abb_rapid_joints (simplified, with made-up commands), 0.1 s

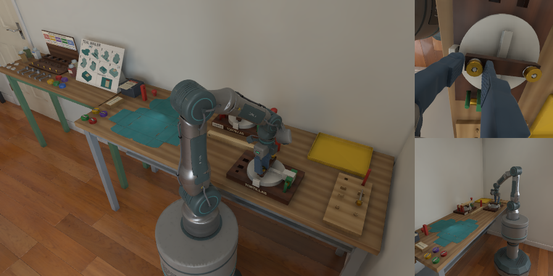R joints 18 -6 133 1 50 76, 348 -99 103, 5 -1 -100, 100 -7 5, 33. Torso joints 62. Base. Camera -508 -497 987, 60 50 -62, 63 -78 -2
MoveAbsJ [17.6,-6.3,133.3,0.5,49.8,76.0], v10, fine, tool0;
g_MoveTo 32.8;
Set_torso [61.7];
Set_base [0.0,0.0,0.0];

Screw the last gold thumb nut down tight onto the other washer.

MoveAbsJ [17.7,-6.4,133.5,0.9,49.9,70.7], v20, fine, tool0;
g_MoveTo 0.0;
Set_base [0.1,-0.1,0.0];
